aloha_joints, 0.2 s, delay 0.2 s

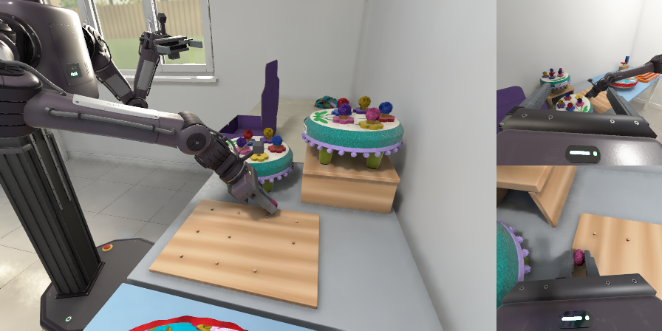R joints 66 55 -88 82 -29 -27 -75, 668 -332 36, 66 -5 -75, -7 -100 0, 19. L joints 15 26 18 140 -74 -4 -113, 445 91 402, 56 -83 -7, -83 -55 -12, 110. Torso joints 704. Base. Camera 564 -860 414, 8 89 -44, 99 -10 -2
[0.259, 0.445, 0.317, 2.435, -1.287, -0.071, -1.974, 1.00, 1.156, 0.965, -1.543, 1.425, -0.509, -0.464, -1.314, 0.17, 0.704, 0.000, 0.000, 0.000]

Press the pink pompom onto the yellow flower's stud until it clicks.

[0.258, 0.445, 0.318, 2.435, -1.287, -0.071, -1.974, 1.00, 1.243, 1.017, -1.471, 1.532, -0.697, -0.483, -1.247, 0.13, 0.704, 0.000, 0.000, 0.000]
